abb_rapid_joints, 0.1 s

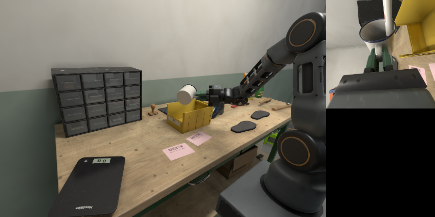R joints 26 13 130 106 69 117, 510 -29 1103, 77 63 -13, 0 -20 -98, 13. Torso joints 512. Camera 21 543 1317, 75 -55 -38, -57 -82 5
MoveAbsJ [25.6,13.1,129.6,106.1,69.0,117.0], vmax, fine, tool0;
g_MoveTo 12.9;
Set_torso [512.5];

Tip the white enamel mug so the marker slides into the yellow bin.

MoveAbsJ [27.1,12.8,130.6,106.6,67.4,125.3], vmax, fine, tool0;
g_MoveTo 1.1;
